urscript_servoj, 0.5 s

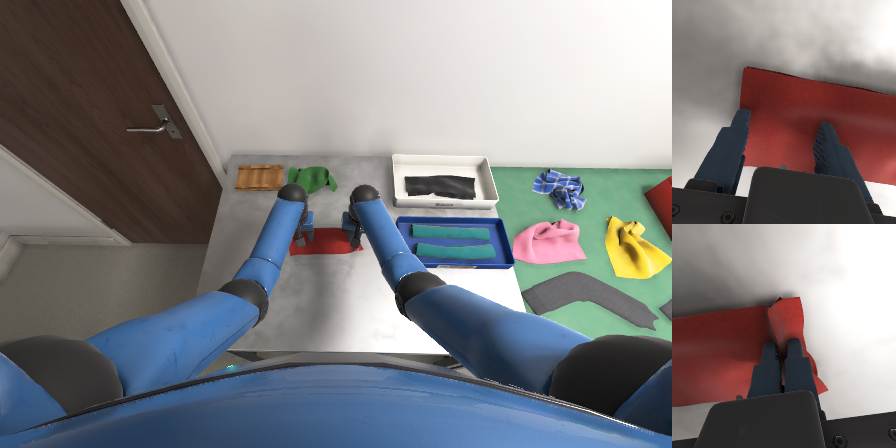R joints -16 25 54 5 -78 15, 549 -59 18, -1 8 -100, 1 -100 -8, 8. L joints -12 22 60 0 -82 13, 548 114 25, 0 0 -100, 0 -100 0, 55. Torso joints 837. Base. Head 0 60. Camera 97 0 896, 50 0 -87, 0 -100 0
servoj([-0.2879, 0.4316, 0.9472, 0.0804, -1.3623, 0.2666]) # right
rq_move(234) # right
servoj([-0.2149, 0.3855, 1.0444, -0.0034, -1.4325, 0.2191]) # left
rq_move(105) # left
set_torso([0.837])
set_base([0.000, 0.000, 0.0000])
set_head([-0.0009, 1.0503])

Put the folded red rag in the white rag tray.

servoj([-0.2875, 0.4324, 0.9450, 0.0808, -1.3614, 0.2660]) # right
servoj([-0.2280, 0.3983, 0.9996, -0.0096, -1.4022, 0.2333]) # left
set_base([0.000, 0.000, 0.0003])
